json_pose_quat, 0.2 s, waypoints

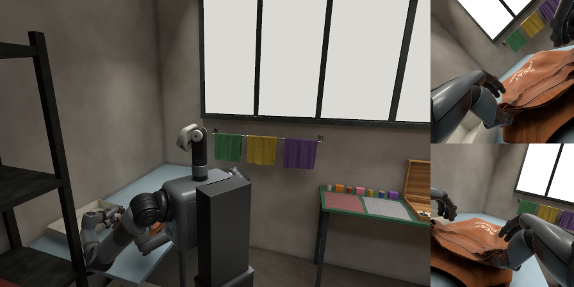R 492 102 893, 66 -14 -74, 47 -69 55, 42, tips 17 18 124, 26 76 125, 6 76 125, -15 76 121. L 648 204 890, 36 -42 -83, -47 69 -55, 47, tips 17 -15 124, 26 -78 124, 6 -79 125, -15 -79 121. Base. Camera -714 464 1680, 79 -56 -26, -58 -82 -1
{"right": {"position": [0.492, 0.102, 0.893], "rotation": [0.199, 0.866, 0.343, 0.304], "gripper": 0.042, "thumb": [0.017, 0.018, 0.124], "index": [0.026, 0.076, 0.125], "middle": [0.006, 0.076, 0.125], "ring": [-0.015, 0.076, 0.121]}, "left": {"position": [0.648, 0.204, 0.890], "rotation": [0.115, -0.289, 0.912, -0.267], "gripper": 0.047, "thumb": [0.017, -0.015, 0.124], "index": [0.026, -0.078, 0.124], "middle": [0.006, -0.079, 0.125], "ring": [-0.015, -0.079, 0.121]}, "base": [0.000, 0.000, 0.000]}

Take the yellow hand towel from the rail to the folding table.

{"right": {"position": [0.488, 0.107, 0.907], "rotation": [0.171, 0.876, 0.338, 0.298], "gripper": 0.057, "thumb": [0.017, 0.008, 0.124], "index": [0.027, 0.086, 0.125], "middle": [0.006, 0.086, 0.125], "ring": [-0.016, 0.086, 0.121]}, "left": {"position": [0.645, 0.204, 0.898], "rotation": [0.111, -0.291, 0.917, -0.251], "gripper": 0.063, "thumb": [0.017, -0.005, 0.124], "index": [0.027, -0.089, 0.124], "middle": [0.006, -0.089, 0.125], "ring": [-0.016, -0.090, 0.121]}, "base": [0.000, 0.000, -0.002]}
